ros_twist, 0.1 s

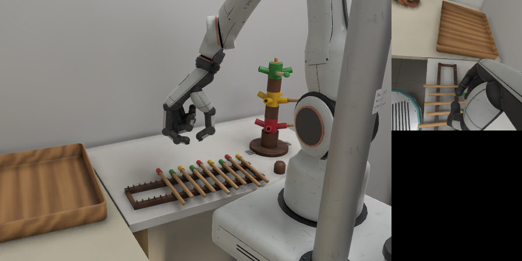R 452 3 136, -32 -7 -94, 63 72 -27, 5, tips 24 48 155, 25 86 157, 9 62 105, -14 57 93, -30 55 84. Base. Camera -327 658 617, 70 -59 -40, -64 -77 2

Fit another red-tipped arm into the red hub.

twist: {linear: {x: 0.013, y: 0.185, z: -0.160}, angular: {x: 0.01, y: -0.01, z: 1.05}}
gripper: {position: 0.005}
thumb: {thumb_x: 0.000, thumb_y: 0.000, thumb_z: 0.000}
index: {index_x: 0.000, index_y: 0.000, index_z: 0.000}
middle: {middle_x: 0.000, middle_y: 0.000, middle_z: 0.000}
ring: {ring_x: 0.000, ring_y: 0.000, ring_z: 0.000}
little: {little_x: 0.000, little_y: 0.000, little_z: 0.000}
cmd_vel: {linear: {x: 0.000, y: 0.000}, angular: {z: 0.00}}
